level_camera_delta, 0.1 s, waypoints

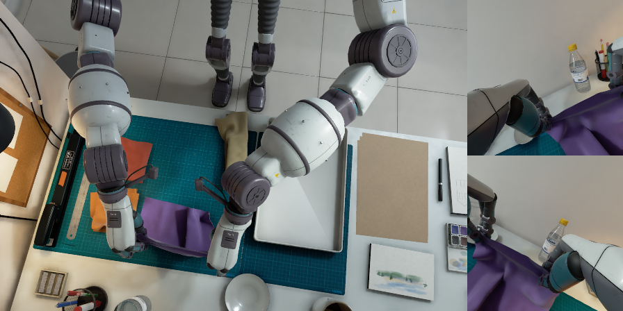R -235 936 46, 15 97 -21, -10 -19 -98, 0, tips 23 48 154, 30 66 156, 6 60 154. L -39 924 9, -17 97 -17, 11 19 98, 0, tips 21 -49 154, 30 -64 155, 6 -62 155. Base. Camera 1038, 1 96 29, 100 -1 0

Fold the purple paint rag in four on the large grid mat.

R496504519491500501500t499515496i499486495m500498499 L496504519497499502501t502483495i499514495m500505498 B500500500
